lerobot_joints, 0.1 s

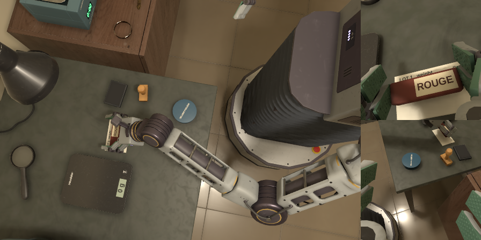R joints 42 41 -25 130 -99 84 10, 474 -62 1024, 26 69 -68, 85 -50 -19, 112. L joints 30 33 -25 94 -162 66 31, 750 316 794, 72 8 -68, 10 -99 -1, 89. Torso joints 233. Camera 501 383 1725, 3 -16 -99, -98 -19 0
{"right_j1.pos": 42.0, "right_j2.pos": 41.3, "right_j3.pos": -25.3, "right_j4.pos": 129.8, "right_j5.pos": -98.9, "right_j6.pos": 84.3, "right_j7.pos": 9.7, "right_grip.pos": 100, "left_j1.pos": 30.0, "left_j2.pos": 33.2, "left_j3.pos": -25.4, "left_j4.pos": 93.8, "left_j5.pos": -161.7, "left_j6.pos": 66.3, "left_j7.pos": 31.3, "left_grip.pos": 80, "t1.pos": 232.7}

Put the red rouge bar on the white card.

{"right_j1.pos": 42.0, "right_j2.pos": 41.3, "right_j3.pos": -25.2, "right_j4.pos": 129.9, "right_j5.pos": -98.9, "right_j6.pos": 84.3, "right_j7.pos": 9.7, "right_grip.pos": 100, "left_j1.pos": 30.0, "left_j2.pos": 33.9, "left_j3.pos": -28.0, "left_j4.pos": 92.1, "left_j5.pos": -161.8, "left_j6.pos": 63.6, "left_j7.pos": 33.3, "left_grip.pos": 71, "t1.pos": 232.9}
